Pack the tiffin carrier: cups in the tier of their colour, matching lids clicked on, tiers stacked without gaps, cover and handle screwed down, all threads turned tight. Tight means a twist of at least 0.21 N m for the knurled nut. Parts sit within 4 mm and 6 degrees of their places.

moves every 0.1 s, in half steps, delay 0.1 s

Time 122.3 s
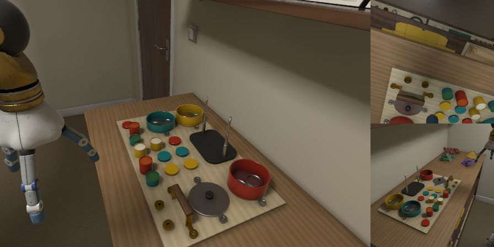C533 R443578322500600500475500597142t500418647i571541647m429541647e371506287

hold
R500494500
R500480500e500482500
R500464500e500464500
R500456500e500456500
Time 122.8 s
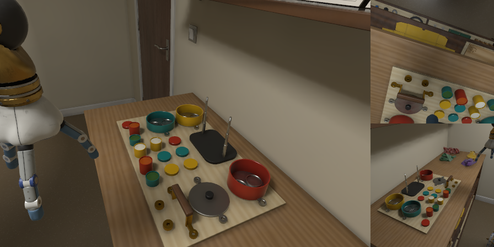C533 R443575322500600500475500597142t500418647i571541647m429541647e371505287

R500454500e500458500
R500460500e500460500
R499476498e500468500
hold
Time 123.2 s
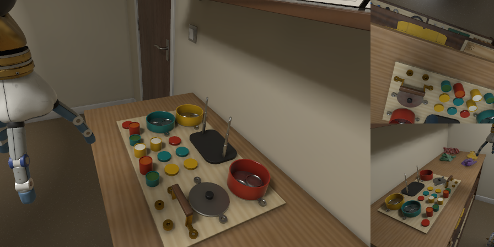C533 R443566322500600500475500597142t500418647i571541647m429541647e371496287

hold
hold
R500498500
hold
B501501501
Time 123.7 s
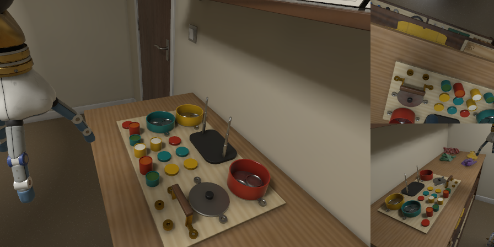C533 R443565322500600500475500597142t500418647i571541647m429541647e371494287

B505506502
B511514505
B518522508
B524528511
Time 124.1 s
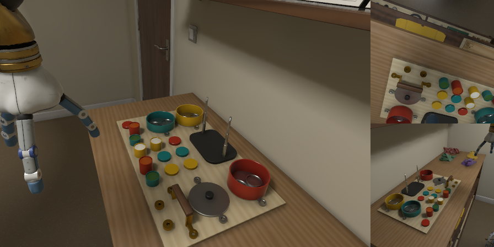C533 R445565328500600500474500597142t500418647i571541647m429541647e372494290

B528535514
B532541516
B537545517
B540549519
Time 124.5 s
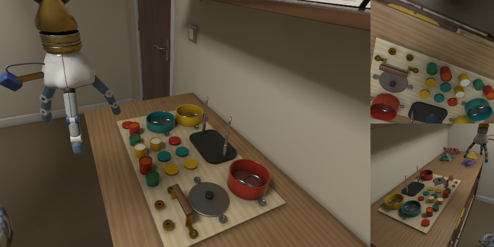C533 R451565351500600500470500595142t500418647i571541647m429541647e379494309

B541551520
B542552520
B542553520
B541552520
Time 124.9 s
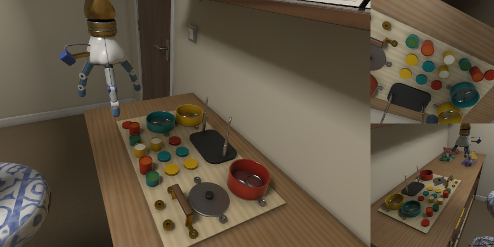C533 R458565384500600500464500593142t500418647i571541647m429541647e389494337

B540549519
B537545517
B533541516
B528535513
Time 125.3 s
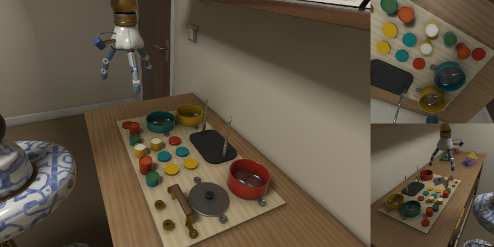C533 R463565415500600500459500591142t500418647i571541647m429541647e396494365

B523528511
B517521508
B511513505
B505506502
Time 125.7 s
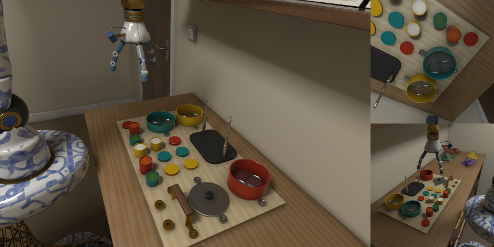C533 R464566432500600500456500590142t500418647i571541647m429541647e400494382

hold
hold
hold
hold
hold
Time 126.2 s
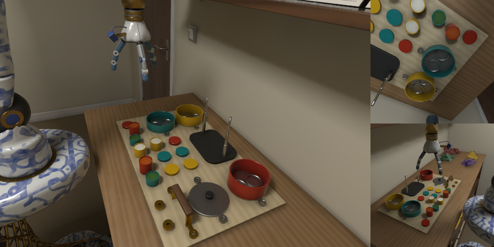C533 R464565433500600500456500590142t500418647i571541647m429541647e400494384

R490498501499504498500t500502500i498499500m502499500
R478500504498508494500t500508500i493496500m507496500
R465522508498514492500t500512500i490494500m510494500
R455548510499518490500t500511500i491495500m509495500
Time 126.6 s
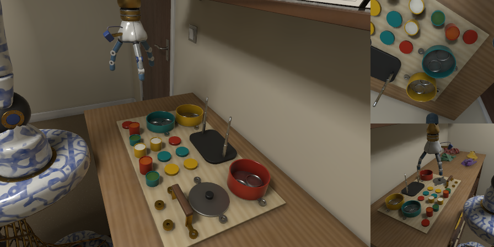C533 R461566433503600500460502592137t500423647i566538647m434538647e399494382

R461566509499514490500t500508500i491495500m509495500
R470576504498510494500t500506500i491495500m509495500
R480582503499508496500t500505500i491495500m509495500
R488584503t500505500i491495500m509495500
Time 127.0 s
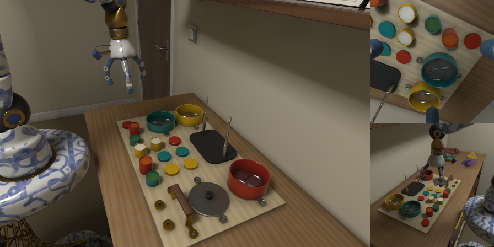C533 R454582435509600498470505595112t500435647i555532647m445532647e396493380

R492584500501502498500t500507500i491495500m509495500
R496584499t500508500i491494500m509494500
R498584499500502500500t500508500i491494500m510494500
R498584501t500508500i491495500m509495500
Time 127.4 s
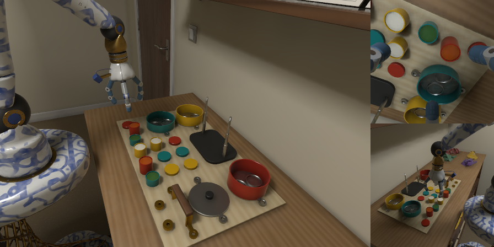C533 R452600435510599497472505596090t500443647i544525647m456525647e399494385

R500582500t500508500i496498500m504498500
R499578498t500508500i496498500m504498500
R499562498t500509500
R498540501t500507499i488493497m513493497
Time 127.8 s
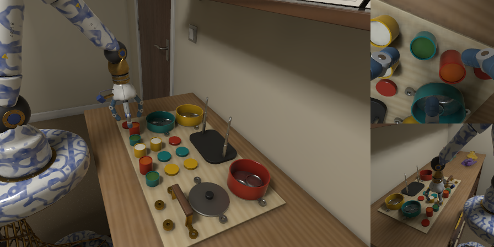C533 R452618435510599497473506596074t500453647i538522647m462522647e406497395

R498518501t500501500i499499500m501500500
Rt500501500i501501500
R500500500
Rm497501500
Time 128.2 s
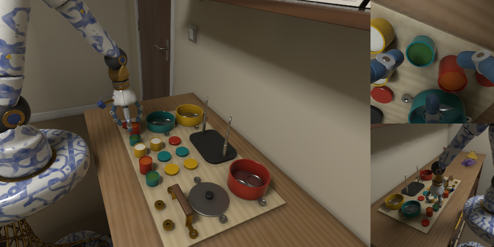C533 R452622435510599497472505596066t500457647i535520647m465520647e408499399

hold
hold
R502514493
R503534489501500498500
R504550491
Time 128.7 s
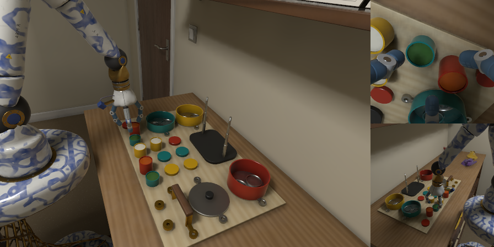C533 R452623434510599497472505596068t500458647i536521647m464521647e409499399

R504558491
R502554493
R501540498
R500520500
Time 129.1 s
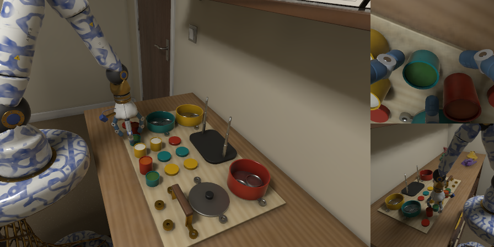C533 R453635433511599498473505596068t500458647i536521647m464521647e414503406

hold
hold
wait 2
Rt500503500i498498500m503499500
Rt500509500i493496500m507496500
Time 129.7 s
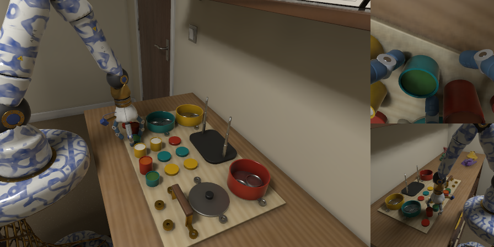C533 R453638433511599498472505596068t500458647i536521647m464521647e416505408

Rt500513500i490494500m511494500
Rt500509500i493496500m507496500
Rt500503499i496497499m504497499
Rt500505498i494497498m507495497
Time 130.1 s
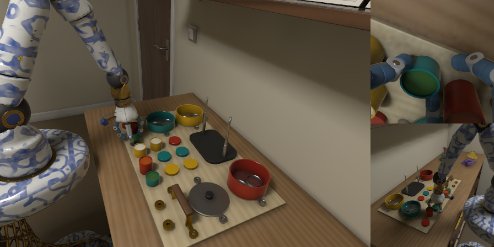C533 R453638433511599498473505596050t500467647i528516647m471518647e416505408

R498496501t500507497i493496497m509494496
R500476500
R502454501t500510497i494496498m509491497
R512438513500492500500
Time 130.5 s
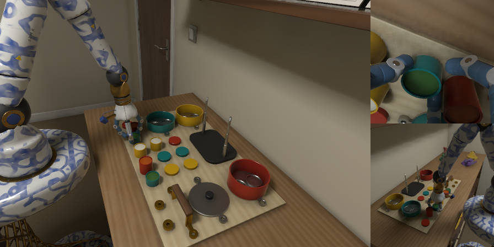C533 R453634433511599498473505596043t500468646i521512644m474518646e415504406

R524434527500480500500t500509498
R537452537501472502500
R544472546499466502500t500508498m508489497e516510512
R545486552500464500500
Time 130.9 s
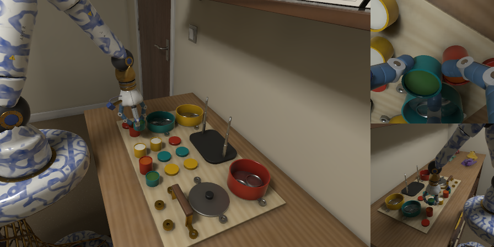C533 R459622439510599500457505590040t500469646i518510643m474519646e412500400

R544492554500464500500
R547496551500464500500
R547500549502466499500m507488496
R545502550501466498500
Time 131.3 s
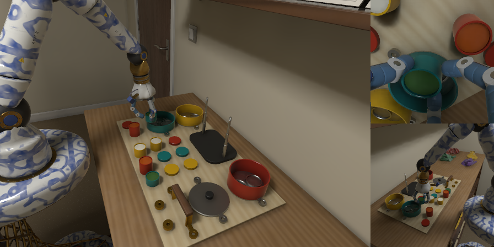C533 R469621451509600502434505575040t500469646i518510643m474518646e419505406

R545502550501464498500
R545506550502464499500
R544510548502466499500
R533516539501474498500
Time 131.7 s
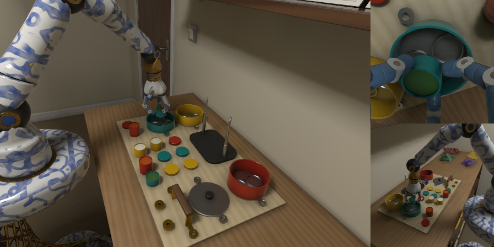C533 R479622462509600505416505555040t500468647i518510643m473518646e427511410

R521518525501482498500
R512510513
hold
Rm507488496
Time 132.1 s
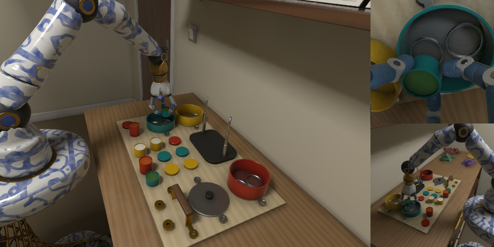C533 R483625467509599506411506545040t500468647i518510643m473518646e433517413

R499500498502500499500
hold
hold
R500512500
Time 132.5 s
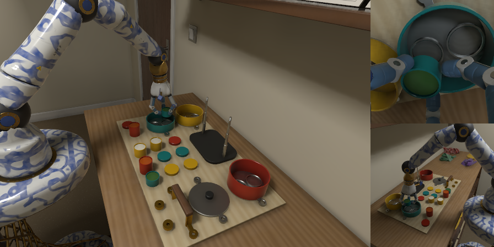C533 R483625467509599507411505545040t500468647i518510643m472517646e433517413

R502528499
R502542499
R501546498
R499536498
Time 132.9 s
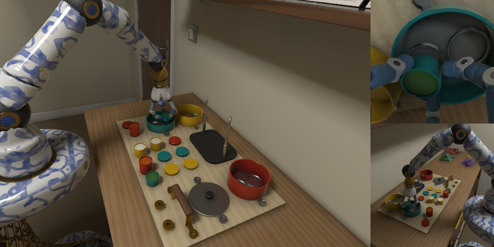C533 R484632467509599506411505545040t500468647i518510643m472517646e435519415

R500522500
R500510500
hold
hold
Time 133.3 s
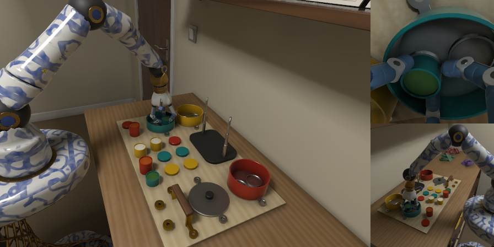C533 R484636467509599506411505545040t500468647i518510643m472517646e437522416

Rm507488496
Rt500506498m506493498
Rt500502499m502497499
Rt500499500m500501500
Rt500499500i501501500m499500500
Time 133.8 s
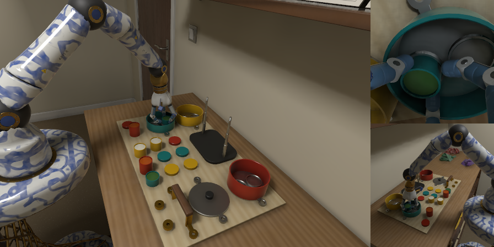C533 R484636467509599507411505545041t500468647i518510643m472517646e437522416

Rt500498500i502501500m498501500
Rt500498500i503502500m498501500
Rt500496500i504502501m496501500
Rt500498500i506503501m498501500
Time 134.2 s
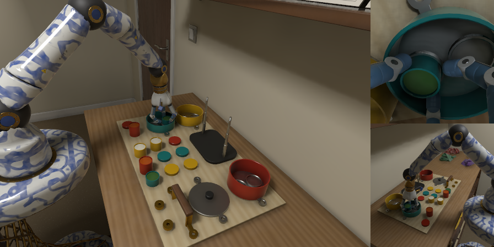C533 R484636467509599507411505545046t500465647i519511643m470519647e437522416

Rm498500500
hold
R500498500i501501500m498501500
R499478498
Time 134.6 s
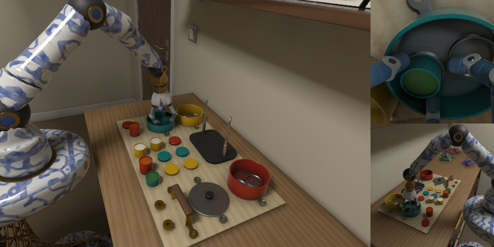C533 R484636467509599507411505545052t500463647i525514644m469519646e437522416

R500456494
R499440473500504506500i504502501m500499500
R498434449499510513500i505503502m501499500
R498454424497514519500i505503502
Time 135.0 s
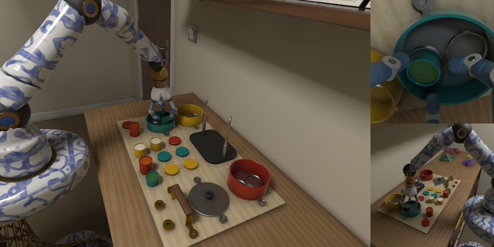C533 R483628464508599506411504546053t500463647i525514644m467520646e435517412

R495480406496516524500i504503502m501499500e506480453
R495494400497518526500
R495498398497520526500
R494502396494520524500
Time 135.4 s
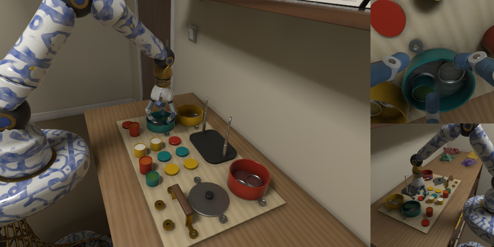C533 R482622446493600505418492556057t500463647i531518647m468519646e435512401

R495502398492518525500
R495500398492518525500
R497500397492518525500
R496502395490518525500
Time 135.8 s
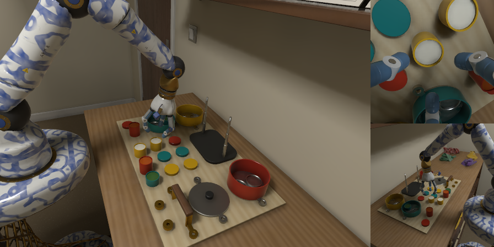C533 R481622423476597503429481568057t500463647i531518647m468518646e439511392

R495502398490518525500
R495502398490516524500
R495504398488516524500
R495510400488516524500e533526478
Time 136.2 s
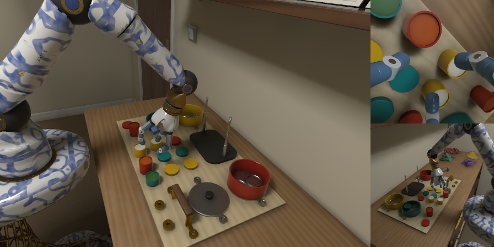C533 R479622401460591501443474578057t500463647i531518647m468518646e444513384

R495518408489514522500
R497528437492510515500
R499534465494506508500
R499524488
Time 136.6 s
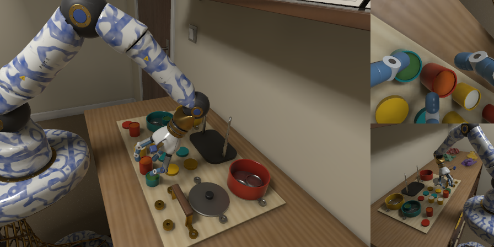C533 R478625382446584500456472585057t500463647i531518647m468518646e451519379

R499508498
hold
hold
hold
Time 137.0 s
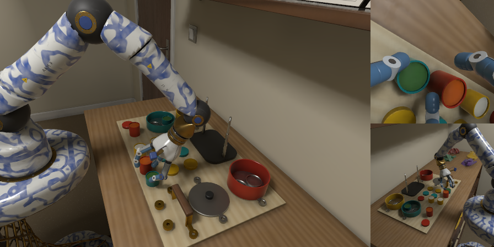C533 R478628380445584499457473586057t500463647i531518647m468518646e453521379

hold
R501512502501500502500t500495500i505503500m495503500
R501524502
R501528502501498502500
R500526500m498501500
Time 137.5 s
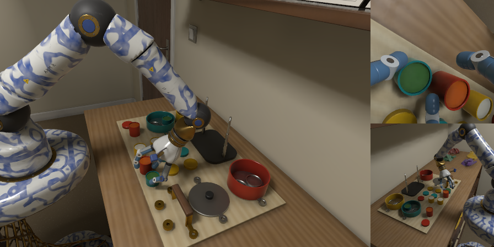C533 R478631380444583499457472586064t500460647i534520647m466520646e454523379

R500516500
hold
hold
hold
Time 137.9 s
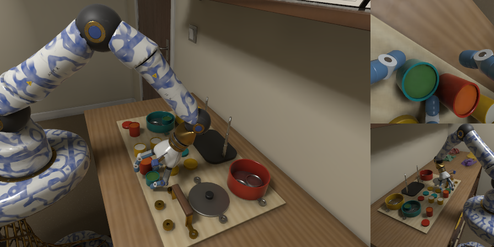C533 R478635380444583499457472586067t500459647i536521647m464521646e456525379

Rt500506500i495497500m505497500
Rt500511500i490494500m509494500
Rt500512500i489494500m510494500
Rt500502499i497498499m502499499
Rt500503498i497498498m504497498
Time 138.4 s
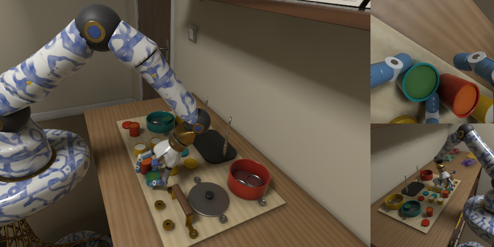C533 R478635380444583499457472586051t500467647i528517647m470517647e456525379

Rt500506497i494496497m508494496
R500488500
R500466500t500508498i493496498m509493497
R500442500t500508498m508492498
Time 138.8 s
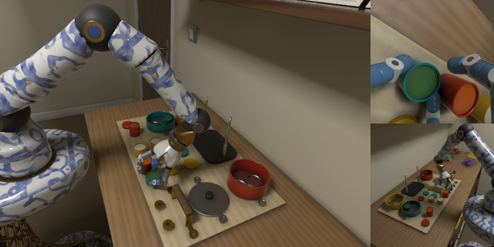C533 R478634380444583499457472586045t500467646i523513644m472518645e456525379

R500424500t500509498
R498434521t500508498m507491498
R494462562500498500500
R492484593
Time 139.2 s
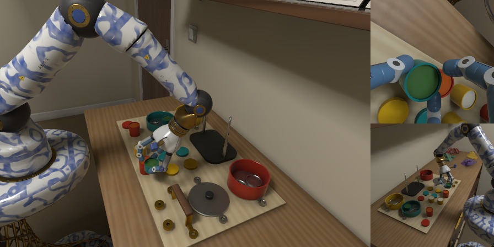C533 R478620382445583499457472586042t500469646i519511643m473518646e449518379

R491494604501496502500
R490500600501496502500m507490497
R491502602500496500500e499512550
R491500602
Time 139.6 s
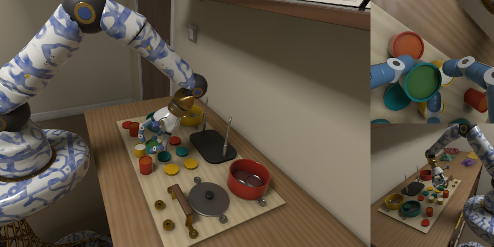C533 R476618403444583497454472584041t500469646i519511643m473518646e448518388

R489498605502498499500
R489500603502498499500
R491500602500496500500m507489497
R491500602
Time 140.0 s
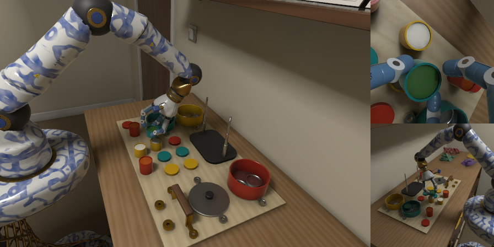C533 R474618426445583496452473583042t500468646i519511643m472518646e448521398

R491500602502498499500
R490500600502498499500
R490504600502496499500
R492512585
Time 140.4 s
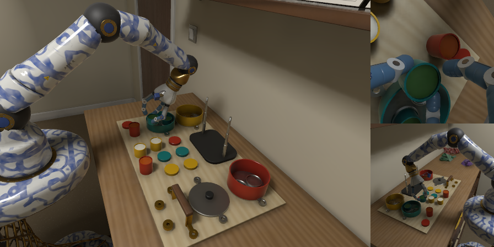C533 R471618448445583494450473582042t500468646i519511643m472518646e449529409

R493522558
R496520532502500499500
hold
hold
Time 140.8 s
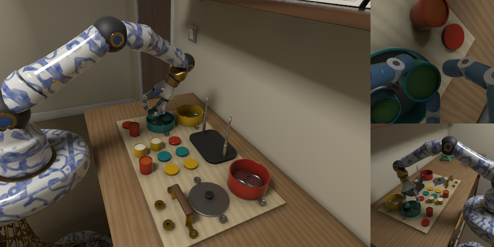C533 R470622462445583493448472581042t500468646i519511643m472518646e450537417

hold
hold
R504516499
R504532499
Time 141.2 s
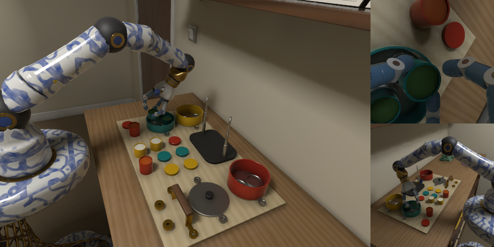C533 R470622462445583494448472581042t500468646i519511643m472518646e450537417

R504542499
R503546497
R502538499
R500524500
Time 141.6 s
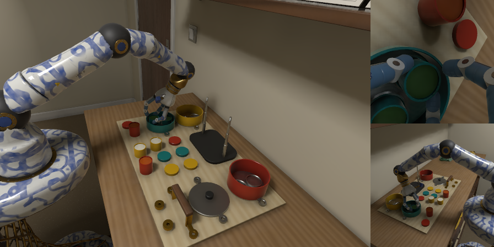C533 R471631462445583493448472581042t500468646i519511643m472518646e452542418

R500510500m507489497
hold
hold
hold
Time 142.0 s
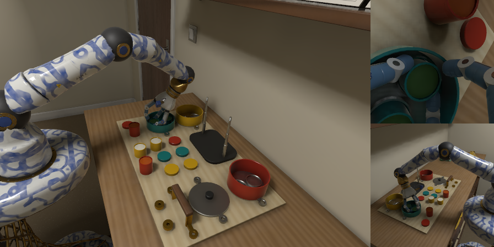C533 R471634462445583494448472581042t500468646i519511643m472517646e453543418

Rt500504499m503494498
Rt500501500m501500500
Rt500499500i501501500m499500500
Rt500498500i502501500m499501500
Rt500497500i503502500m498500500
Rt500497500i503502500m497501500
Rt500497500i503502501m496501500
Ri506504501m498501500
Ri508505502m499500500
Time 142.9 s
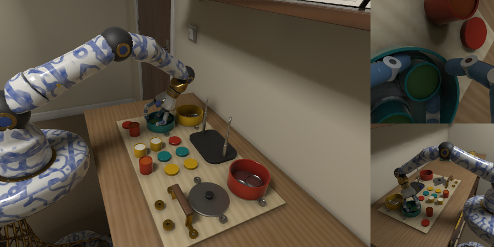C533 R471634462445583494448472581050t500464646i522513643m468520646e453543418

Rt500499500i508505502m500499500
R498490499499502498500i506503502
R495470497497504497500i504502501
R490460494494510493500e475456499
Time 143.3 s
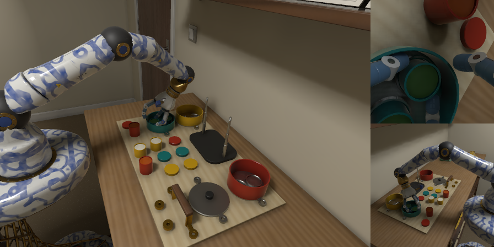C533 R471634462445584494449473581058t500462646i530518646m467519646e452542418

R483464490491520488500
R480472487489526484500
R480480487489526484500
R478490487489526484500
